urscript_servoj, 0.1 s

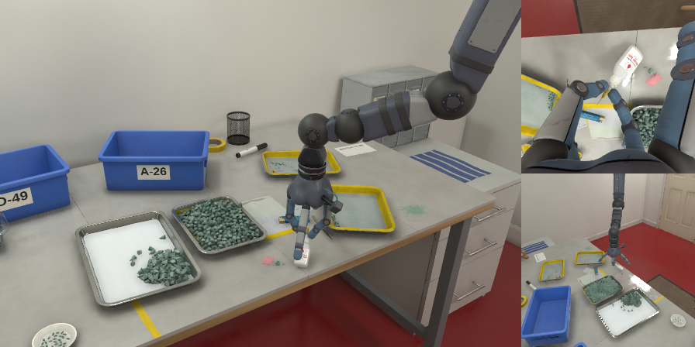R joints -44 8 68 2 -76 1, 242 226 806, 1 0 -100, 75 66 0, 4, tips 0 -10 147, 108 0 134, 0 10 147, -108 0 134. Torso joints 558. Base. Camera -489 855 1427, 74 -50 -44, -55 -83 2
servoj([-0.7638, 0.1356, 1.1926, 0.0298, -1.3253, 0.0194])
rq_move(248)
set_thumb([0.000, -0.010, 0.147])
set_index([0.108, 0.000, 0.134])
set_middle([0.000, 0.010, 0.147])
set_ring([-0.108, 0.000, 0.134])
set_torso([0.558])
set_base([0.000, 0.000, 0.0000])

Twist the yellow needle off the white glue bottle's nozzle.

servoj([-0.7943, 0.1236, 1.2955, -0.0070, -1.4164, 0.0858])
rq_move(255)
set_thumb([0.000, -0.007, 0.146])
set_index([0.110, 0.000, 0.133])
set_middle([0.000, 0.007, 0.145])
set_ring([-0.110, 0.000, 0.133])
